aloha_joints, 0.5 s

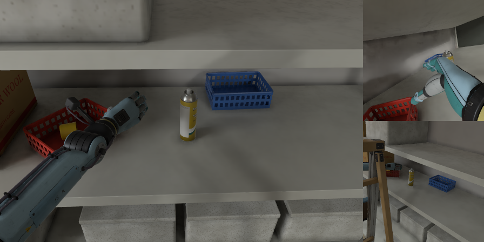R joints 7 83 -91 105 80 5 58, 433 -745 157, 16 -89 -42, -85 -34 41, 95, tips 15 -8 124, 21 102 126, 4 102 125, -13 103 122, -28 101 104. Torso joints 851. Camera 293 -22 617, -5 -81 -59, -100 5 1
[0.129, 1.449, -1.593, 1.830, 1.399, 0.081, 1.004, 0.99, 0.015, -0.008, 0.124, 0.021, 0.102, 0.126, 0.004, 0.102, 0.125, -0.013, 0.103, 0.122, -0.028, 0.101, 0.104, 0.851]

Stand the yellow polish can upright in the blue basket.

[0.172, 1.487, -1.613, 2.035, 1.534, 0.108, 1.244, 0.99, 0.015, -0.009, 0.124, 0.021, 0.102, 0.125, 0.004, 0.102, 0.125, -0.013, 0.102, 0.122, -0.028, 0.102, 0.104, 0.850]
